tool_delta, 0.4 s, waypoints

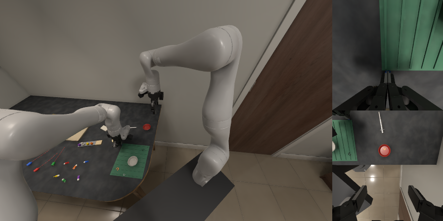R -70 497 529, 0 100 0, 11 0 99, 85. L -312 683 378, -12 99 1, -10 0 -99, 0. Camera 709, 0 70 71, 100 0 0

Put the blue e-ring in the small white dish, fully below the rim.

R500500500 L504500500
